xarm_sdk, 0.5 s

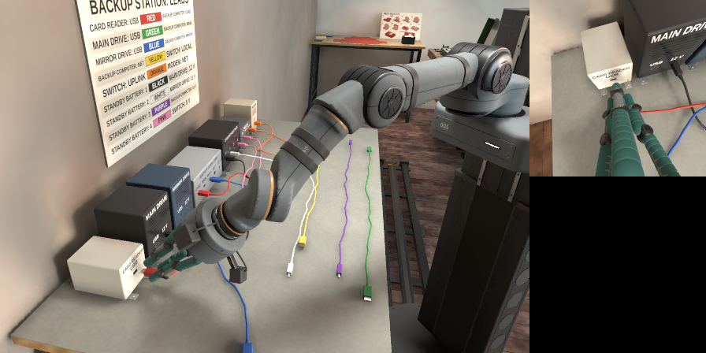R 855 -6 55, 57 -47 -67, -28 -88 38, 20. Base. Camera 900 618 552, -35 -82 -45, -92 39 1
arm.set_servo_cartesian([855.3, -5.6, 54.7, 150.3, -39.7, 2.2])
arm.set_gripper_position(133)
base.move(0.0, 0.0, 0.0)

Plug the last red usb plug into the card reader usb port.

arm.set_servo_cartesian([869.1, -13.8, 52.9, 150.5, -40.0, 2.2])
arm.set_gripper_position(1)
base.move(0.0, -0.1, 0.0)
